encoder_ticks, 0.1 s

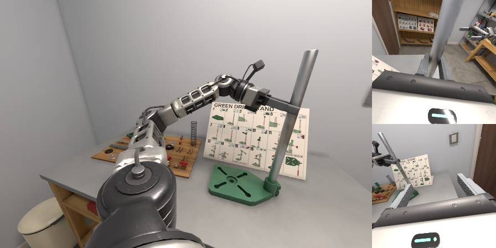R joints 88 61 -71 124 72 -22 -153, 470 -61 286, 58 81 -9, 81 -58 0, 110. L joints 88 87 -62 99 -36 59 -45, 451 316 309, 55 -79 -26, -82 -57 0, 24. Torso joints 293. Base. Head 72 20. Camera 69 89 387, 29 89 -34, 95 -31 0
3053,2739,1237,3462,2862,1798,304,110,3054,3042,1347,3176,1640,2716,1532,24,293,0,0,2048,2867,2277

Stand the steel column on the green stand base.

3053,2740,1237,3463,2862,1798,304,110,3049,3046,1344,3179,1649,2711,1527,0,293,0,0,2048,2866,2277
